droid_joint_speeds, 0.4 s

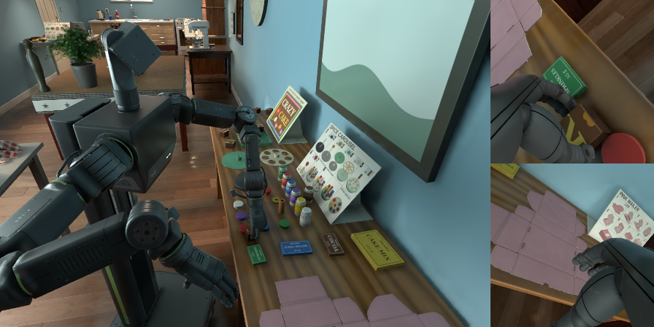R joints 127 104 -114 134 -108 72 -148, 392 -379 288, 0 0 -100, 100 0 0, 81, tips 13 -10 103, 18 89 104, 3 90 105, -11 90 102, -24 88 86. L joints 75 32 -109 104 64 -46 14, 425 43 38, -10 23 -97, -38 89 25, 38, tips 13 -14 104, 20 -65 105, 5 -65 105, -8 -34 53, -17 -33 48. Torso joints 774. Base. Camera 514 -712 806, -13 84 -53, 99 17 2

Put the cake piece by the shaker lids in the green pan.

[0.00, 0.00, 0.00, 0.00, -0.01, -0.01, 0.00, 0.00, 0.000, 0.000, 0.000, 0.000, 0.000, 0.000, 0.000, 0.000, 0.000, 0.000, 0.000, 0.000, 0.000, 0.000, 0.000, 0.25, 0.09, 0.06, 0.24, 0.19, -0.16, 0.04, 0.73, 0.000, 0.000, 0.000, -0.001, 0.002, 0.000, 0.000, 0.002, 0.000, -0.002, 0.000, -0.004, -0.001, 0.000, -0.004, 0.002, 0.000, 0.000, 0.000]
